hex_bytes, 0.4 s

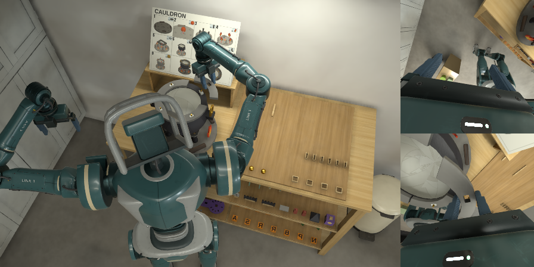R -4 1154 1015, 12 98 -17, 81 1 59, 36. L -552 1066 729, 0 100 0, 99 0 10, 110. Base. Camera 1469, -3 84 55, 100 4 0

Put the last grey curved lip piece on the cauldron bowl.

99F72C8E583B801965FFF800800800800800800000800800800
